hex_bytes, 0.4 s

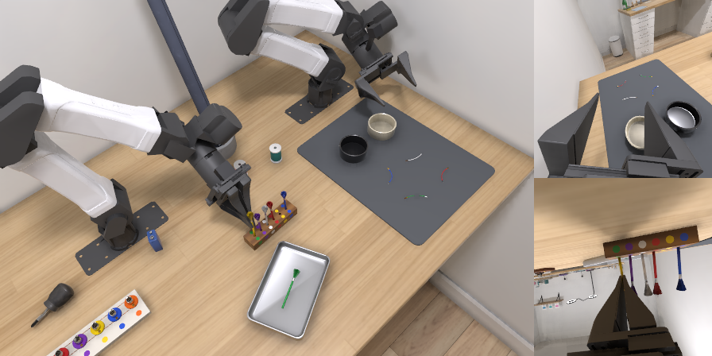R -89 701 417, 61 45 -65, 72 2 69, 3. L 237 631 693, 46 37 -80, -86 40 -31, 75. Camera 761, -6 80 60, 100 8 0

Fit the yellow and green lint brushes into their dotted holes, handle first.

7857FE7C37F87F9813FFF800800800800800800000
